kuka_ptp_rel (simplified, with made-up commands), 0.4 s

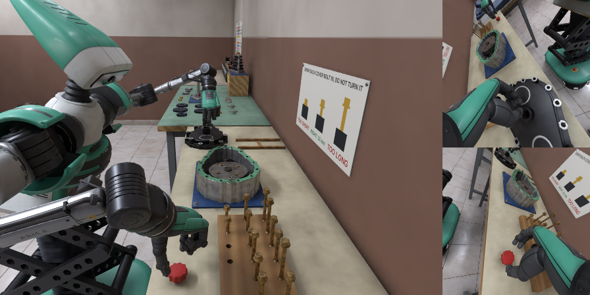R joints 125 103 -95 115 118 -77 -48, 422 -379 54, 0 -1 -100, 50 86 -1, 46, tips 15 16 125, 24 77 126, 6 77 125, -10 40 66, -21 39 60. L joints 80 77 -41 101 112 -99 -57, 466 356 86, -3 18 -98, -9 98 18, 6, tips 16 -37 123, 23 -57 125, 6 -58 124, -10 -40 66, -21 -39 59. Torso joints 115. Base. Camera 485 -762 429, 4 92 -38, 100 -4 1

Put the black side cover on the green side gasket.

R: PTP_REL {A1 -0.01, A2 -0.06, A3 -0.01, A4 0.00, A5 -0.02, A6 0.02, A7 0.05}
R: GRIP(45.7)
L: PTP_REL {A1 -0.36, A2 0.19, A3 -0.07, A4 -0.07, A5 -0.03, A6 0.30, A7 -0.39}
L: GRIP(11.9)
